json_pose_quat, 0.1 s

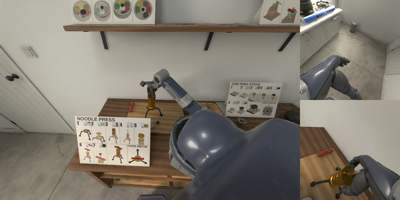R 491 -505 227, -1 -1 -100, 89 -45 -1, 65, tips 14 6 124, 24 86 126, 6 86 126, -10 42 57, -22 41 52. L 365 458 434, 61 -37 -70, -10 -91 40, 96, tips 15 12 123, 21 -106 124, 4 -106 125, -13 -107 122, -28 -104 102. Base. Head -47 40. Camera 90 -62 688, 52 -56 -64, -73 -69 0
{"right": {"position": [0.491, -0.505, 0.227], "rotation": [0.000, -0.851, -0.525, 0.007], "gripper": 0.065, "thumb": [0.014, 0.006, 0.124], "index": [0.024, 0.086, 0.126], "middle": [0.006, 0.086, 0.126], "ring": [-0.010, 0.042, 0.057], "little": [-0.022, 0.041, 0.052]}, "left": {"position": [0.365, 0.458, 0.434], "rotation": [0.209, 0.922, 0.019, 0.326], "gripper": 0.096, "thumb": [0.015, 0.012, 0.123], "index": [0.021, -0.106, 0.124], "middle": [0.004, -0.106, 0.125], "ring": [-0.013, -0.107, 0.122], "little": [-0.028, -0.104, 0.102]}, "base": [0.000, 0.000, 0.000], "head": [-0.814, 0.700]}

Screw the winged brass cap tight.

{"right": {"position": [0.492, -0.505, 0.227], "rotation": [0.000, -0.723, -0.691, 0.004], "gripper": 0.063, "thumb": [0.015, 0.007, 0.124], "middle": [0.007, 0.085, 0.126], "ring": [-0.010, 0.041, 0.062], "little": [-0.022, 0.040, 0.056]}, "left": {"position": [0.366, 0.458, 0.433]}, "head": [-0.813, 0.700]}
